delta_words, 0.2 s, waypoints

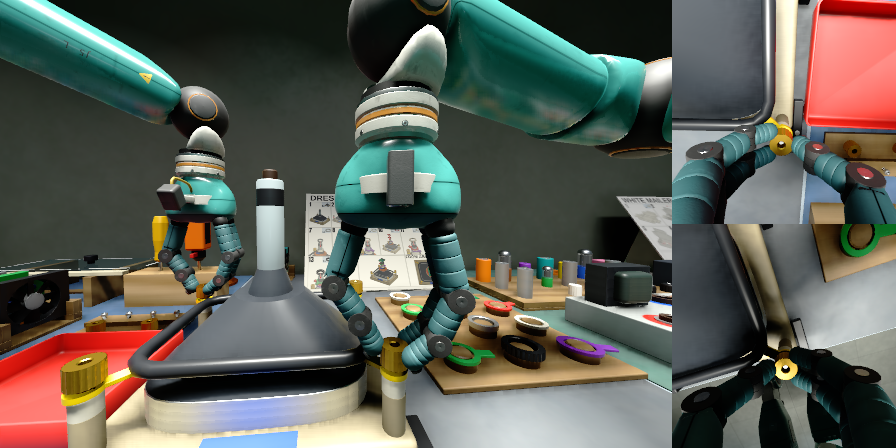R 44 95 173, 0 100 1, 99 0 -17, 11, tips 0 -15 145, 12 13 146, -12 13 147. L -191 95 321, -1 100 0, -100 -1 -7, 12, tips 0 15 146, 12 -14 146, -12 -14 147. Base. Head -7 2. Camera 197, 0 4 100, 100 0 0

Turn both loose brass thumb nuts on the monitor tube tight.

R cw 23 close 11t500512495i500492497m500490496 L right 1 away 1 cw 23 close 12t500489495i500509497m500508497 B500500500 E500500
